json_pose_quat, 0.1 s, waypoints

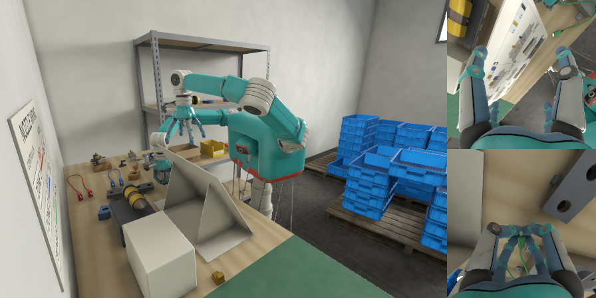R 539 -53 43, 0 -1 -100, -26 -97 1, 11, tips 0 -11 120, 10 0 120, 0 14 121, -15 0 122. L 466 129 301, 0 0 -100, 0 -100 0, 126, tips 0 73 123, 73 0 123, 0 -73 123, -73 0 123. Base. Camera 680 921 510, -41 -86 -30, -90 43 -1
{"right": {"position": [0.539, -0.053, 0.043], "rotation": [0.003, 0.991, -0.131, 0.001], "gripper": 0.011, "thumb": [0.000, -0.011, 0.120], "index": [0.010, 0.000, 0.120], "middle": [0.000, 0.014, 0.121], "ring": [-0.015, 0.000, 0.122]}, "left": {"position": [0.466, 0.129, 0.301], "rotation": [0.000, -1.000, 0.000, 0.001], "gripper": 0.126, "thumb": [0.000, 0.073, 0.123], "index": [0.073, 0.000, 0.123], "middle": [0.000, -0.073, 0.123], "ring": [-0.073, 0.000, 0.123]}, "base": [0.000, 0.000, 0.000]}

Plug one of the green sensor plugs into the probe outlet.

{"right": {"position": [0.540, -0.047, 0.024], "rotation": [0.003, 0.992, -0.128, 0.003], "gripper": 0.000, "thumb": [0.000, -0.008, 0.119], "index": [0.001, 0.002, 0.115], "middle": [-0.001, 0.001, 0.114], "ring": [-0.001, 0.002, 0.114]}}
